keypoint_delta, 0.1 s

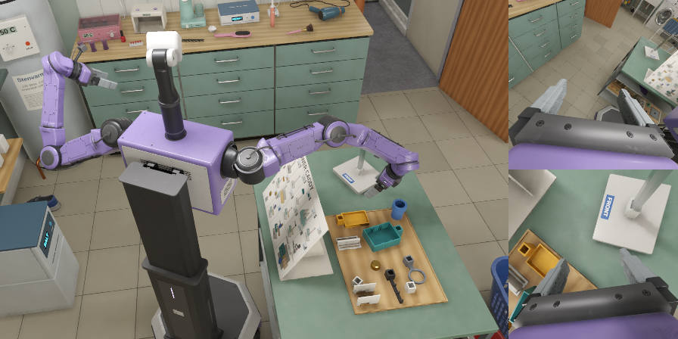R 434 1328 1229, -38 89 26, 55 -1 83, 94. L -601 1000 1518, 68 62 39, 56 -10 -82, 94. Base. Camera 1419, -2 70 71, 100 3 0

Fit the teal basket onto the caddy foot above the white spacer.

R493495476535512460498514480 L500500500 B500500500
